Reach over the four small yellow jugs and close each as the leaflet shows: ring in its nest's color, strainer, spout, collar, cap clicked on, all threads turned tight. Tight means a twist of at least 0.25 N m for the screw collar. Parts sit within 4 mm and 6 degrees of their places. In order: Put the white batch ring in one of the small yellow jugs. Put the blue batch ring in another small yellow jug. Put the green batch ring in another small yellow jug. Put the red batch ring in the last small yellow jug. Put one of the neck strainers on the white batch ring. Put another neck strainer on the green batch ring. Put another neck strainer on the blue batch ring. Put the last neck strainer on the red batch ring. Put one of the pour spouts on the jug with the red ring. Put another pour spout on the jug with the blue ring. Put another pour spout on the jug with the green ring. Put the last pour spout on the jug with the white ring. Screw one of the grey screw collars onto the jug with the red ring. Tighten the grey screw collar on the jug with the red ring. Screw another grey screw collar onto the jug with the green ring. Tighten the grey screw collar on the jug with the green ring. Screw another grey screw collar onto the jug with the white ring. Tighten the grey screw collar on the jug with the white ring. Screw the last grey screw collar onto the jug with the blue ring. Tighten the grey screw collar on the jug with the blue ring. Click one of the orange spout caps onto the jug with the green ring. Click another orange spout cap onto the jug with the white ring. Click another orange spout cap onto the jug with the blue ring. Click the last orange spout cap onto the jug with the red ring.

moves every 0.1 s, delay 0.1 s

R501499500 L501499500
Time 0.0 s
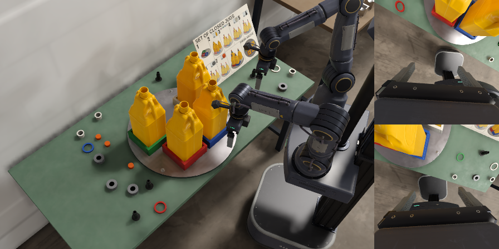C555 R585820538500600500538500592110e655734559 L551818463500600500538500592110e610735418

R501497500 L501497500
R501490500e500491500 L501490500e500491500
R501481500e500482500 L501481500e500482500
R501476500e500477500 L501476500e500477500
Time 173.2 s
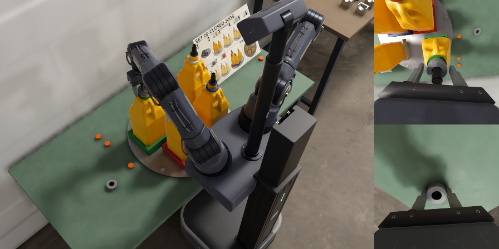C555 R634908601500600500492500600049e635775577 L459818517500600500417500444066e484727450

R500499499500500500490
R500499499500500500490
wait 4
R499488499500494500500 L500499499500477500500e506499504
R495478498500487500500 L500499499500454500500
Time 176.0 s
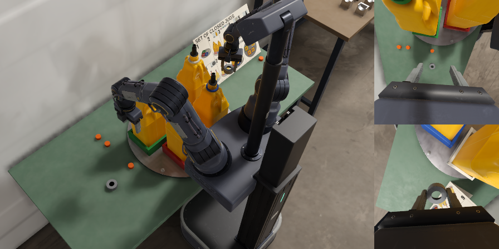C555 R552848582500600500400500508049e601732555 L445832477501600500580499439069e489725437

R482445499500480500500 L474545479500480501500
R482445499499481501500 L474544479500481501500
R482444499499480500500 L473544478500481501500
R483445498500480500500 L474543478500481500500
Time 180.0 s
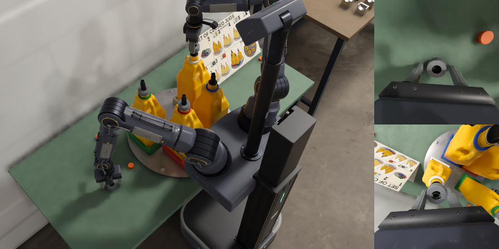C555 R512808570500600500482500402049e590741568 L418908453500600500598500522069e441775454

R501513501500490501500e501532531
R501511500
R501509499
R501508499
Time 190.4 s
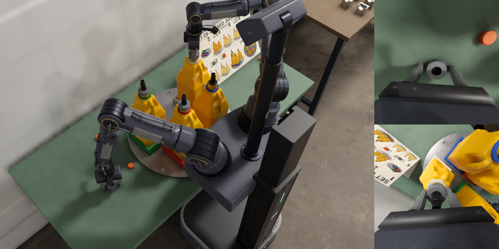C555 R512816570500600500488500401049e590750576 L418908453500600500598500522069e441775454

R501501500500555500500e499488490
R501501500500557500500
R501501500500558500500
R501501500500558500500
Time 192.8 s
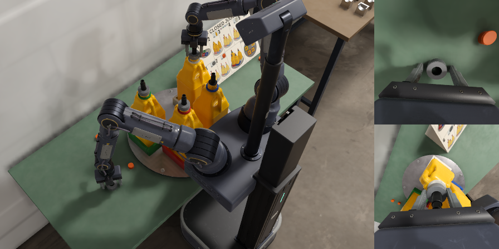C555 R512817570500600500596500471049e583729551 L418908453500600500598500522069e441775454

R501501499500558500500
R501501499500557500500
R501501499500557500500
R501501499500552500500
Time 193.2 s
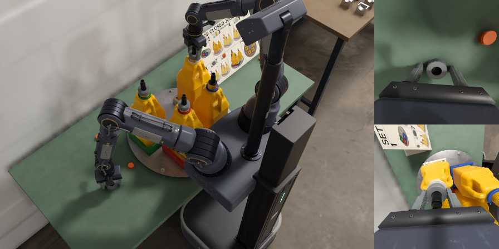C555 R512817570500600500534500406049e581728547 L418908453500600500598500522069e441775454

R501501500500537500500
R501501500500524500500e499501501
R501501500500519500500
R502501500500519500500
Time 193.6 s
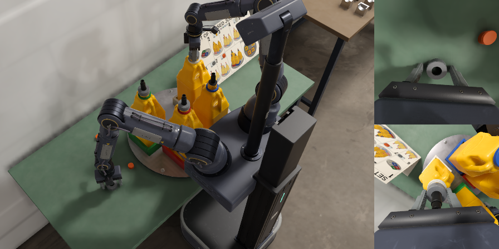C555 R512817570500600500497500400049e580728547 L418908453500600500598500522069e441775454

R501501499500519500500e494497491
R501501499500519500500e486493480
R501501500500514500500e487494480
hold
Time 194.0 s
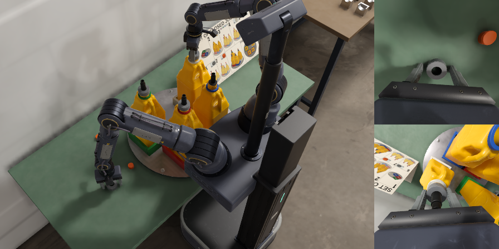C555 R512818570500600500473500404049e577726541 L418908453500600500598500522069e441774454

hold
hold
R502500500500502500516 L501499500500500500460
L501499500500500500460
L501499500500500500460
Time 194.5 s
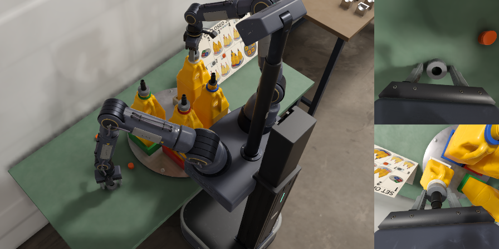C555 R512818570500600500471500404049e576726540 L418908453500600500598500522069e441775454

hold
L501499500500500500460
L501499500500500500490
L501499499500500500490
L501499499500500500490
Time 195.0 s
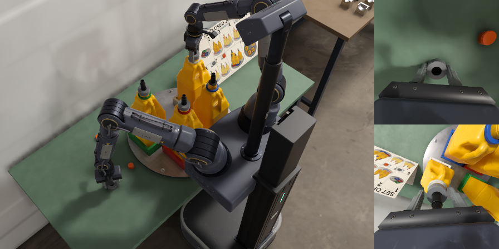C555 R512818570500600500469500405065e576726540 L418908453500600500598500522049e441775454

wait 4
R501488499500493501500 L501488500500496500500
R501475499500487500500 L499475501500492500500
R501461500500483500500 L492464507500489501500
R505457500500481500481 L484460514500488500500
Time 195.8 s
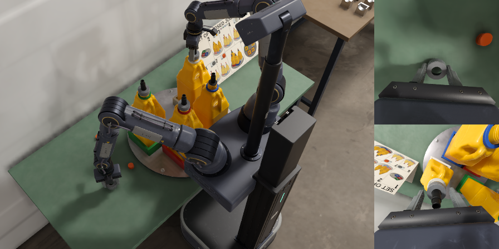C555 R512811570500600500481500402065e580725539 L418902453500600500596500529049e444768455

R520470499500480500500 L477459523500488500500
R537491499500481500500 L474461529500488500500
R548511505500480500500 L476462536500488500500
R548524513500480500500 L480462539500488500500
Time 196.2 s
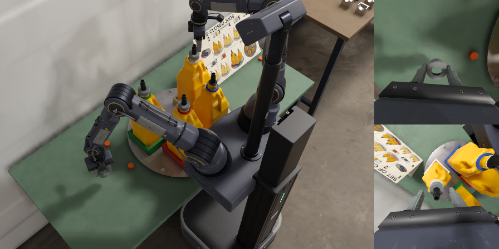C555 R521802570500600500509500400058e592723537 L408886463500600500589500545049e451760464

R545531521500481500500 L485463542500488500500e518492529
R542532525500481500500 L490464543500487500500
R539532528500480500500 L495465544500488500500
R537532530500480500500 L500464544500488500500
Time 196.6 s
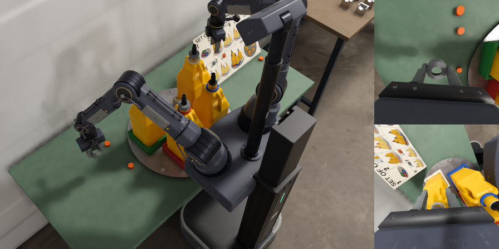C555 R539815579500600500536500407046e598724538 L402871480500600500579500561049e458756475

R535532532500480499500 L505465544500488500500
R533532534500481500500 L509466544500488500500
R532532535500480500500 L513466544500488500500
R532532536501480500500 L517465544500488500500
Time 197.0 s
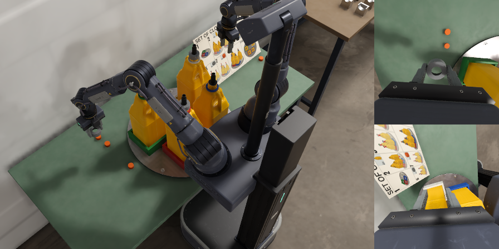C555 R553828593500600499560499420046e595726545 L404856499500600500568500573049e467752483

R532531536501480500500 L520466541500488500500
R532531536501480500500 L523466541500488500500
R532531536500480500500 L526467539500488500500e526493516
R531531536500480500500 L528468538500488500500e527494515
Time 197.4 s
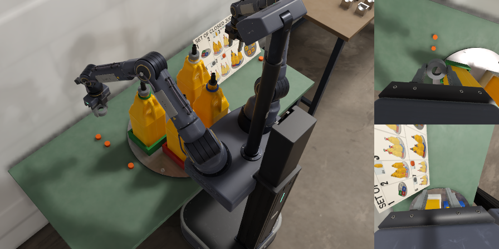C555 R566842609500600500581500441046e591733557 L412842517500600500554500584049e478748489

R530530536501480500500 L530469536500488500500e526494513
R531530536501480500500 L531469535500488500500
R532530536501480500500 L534470534501488500500
R532531536501480500500 L536470533501488500500
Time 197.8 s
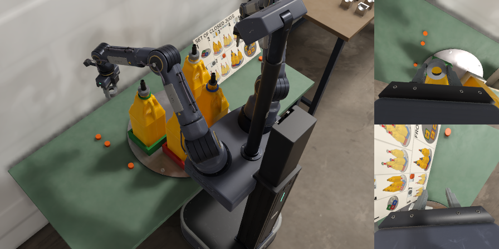C555 R578855624500600499594500466046e593744571 L424830532499600500539501592049e489745493

R532530535501481500500 L538470531500488499500
R532530534501481500500 L539470529500488499500
R533530533501480500500 L540472527500488500500
R534531533500480500500 L542472526500487500500e527498507
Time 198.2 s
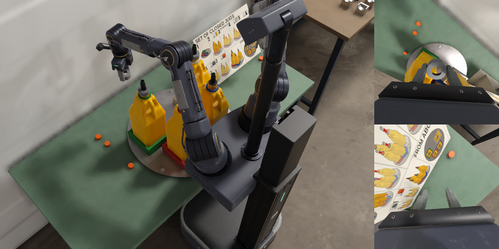C555 R591868639500600500600500493046e599759582 L440818546500600500522500598049e500743495

R535531531500480500500 L543473524500488500500e527500507
R534532530501480500500 L545473523500488499500e526500505
R528528523501481500500 L546474520500488499500
R522525517501481500500 L547473518500488500500
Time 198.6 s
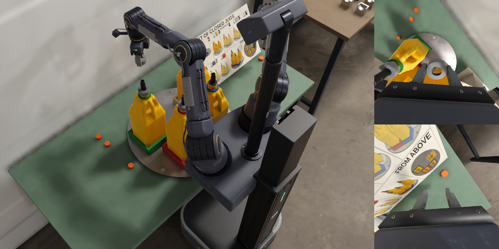C555 R605881653500600499598500521046e606778590 L458806556500600500505500600049e511742497

R513518509501486500500 L549474516500488500500
R505510503501492500500 L550475513500488500500
R500503501 L552476510501488499500
L551478507501488499500
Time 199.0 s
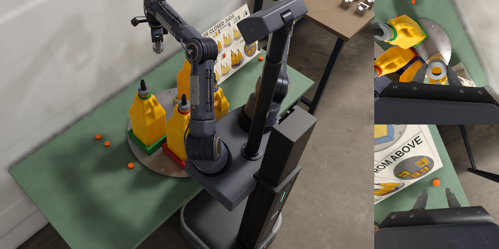C555 R610888656500600500593501538046e608785591 L478796563499600499487500599049e521740496

L553478503500487500500
L554480499500487500500e529499494
L555481493500488500500e531497489
L553484487500488499500e530495485
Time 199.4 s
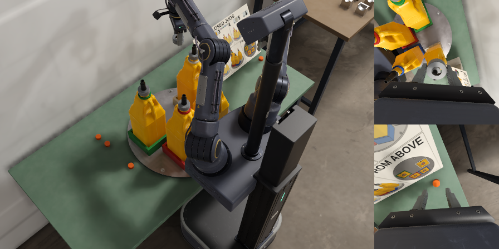C555 R610889657500600500593500538046e608785591 L500788565499600500469500595049e533739493

L552487479500488499500
L546491475500489500500
L529495481500493500500
L510498492
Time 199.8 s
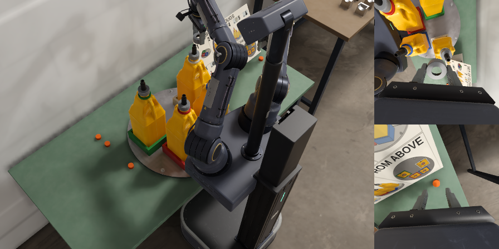C555 R610888657500600500593500538046e608785591 L521783558500600500455500589049e544735483

hold
hold
hold
hold
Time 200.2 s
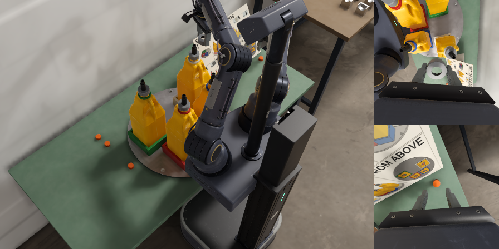C555 R610889657500600500593500538046e608785591 L521783557500600500454500589049e544735483

R500498497 L500499497
R499498497
L500499497
hold
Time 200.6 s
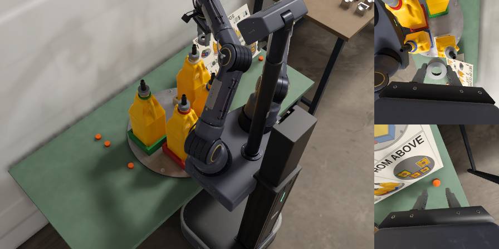C555 R610888656500600500593500538046e608785591 L521783557500600500454500589049e544735482

hold
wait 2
Le491496499
Le485492497
L499499498e482492496
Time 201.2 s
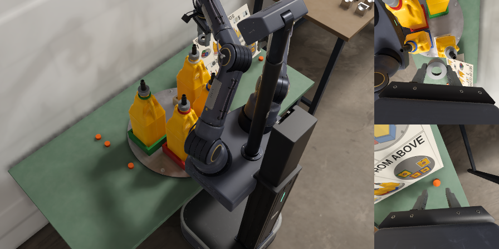C555 R610888656500600500593500538046e608785591 L521783557500600500454500589049e541733481

Le483493496
R500498499 L508500487500497500500e489489485
L522501469500492500500e502485468
L528504453500489500500
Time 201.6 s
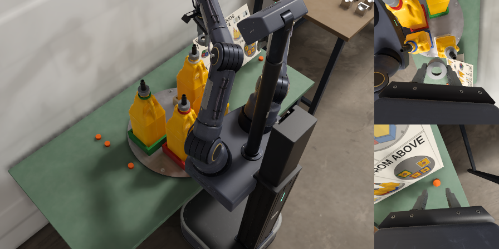C555 R610888656500600500593500538046e608785591 L525784552500600500449500586049e538728474

R501498498 L523508446500488500500
L512511450500488500500
L504512458500488500500
L500510470499490500500
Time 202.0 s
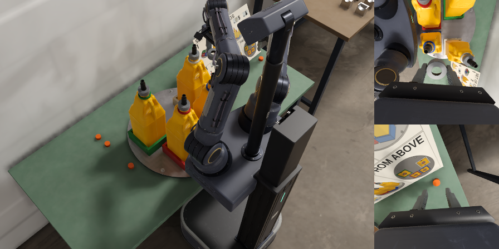C555 R610888656500600500593500538046e608785591 L532787534500600501437500578049e539723454

L499506482499493500500
L499503491
hold
hold
